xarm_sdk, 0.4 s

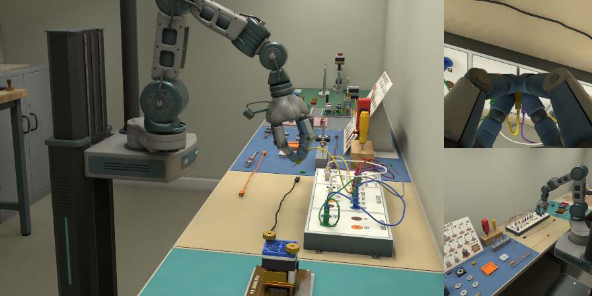R 502 -126 150, 25 -4 -97, 48 87 9, 7, tips 0 -8 157, 9 0 157, 0 18 155, -18 0 155. Base. Camera 617 -1551 525, -21 95 -24, 98 22 1
arm.set_servo_cartesian([502.4, -125.5, 150.0, 174.8, 13.9, 150.0])
arm.set_gripper_position(39)
arm.move_thumb(0.0, -8.5, 156.7)
arm.move_index(9.3, 0.0, 157.1)
arm.move_middle(0.0, 17.9, 155.1)
arm.move_ring(-17.6, 0.0, 155.1)
base.move(0.0, 0.0, 0.0)

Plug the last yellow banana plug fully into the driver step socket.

arm.set_servo_cartesian([563.0, -89.9, 134.2, 161.6, 21.3, 136.9])
arm.set_gripper_position(0)
arm.move_thumb(0.0, 10.0, 145.2)
arm.move_index(-18.2, 0.0, 137.5)
arm.move_middle(0.0, -5.7, 141.6)
arm.move_ring(4.9, 0.0, 141.6)
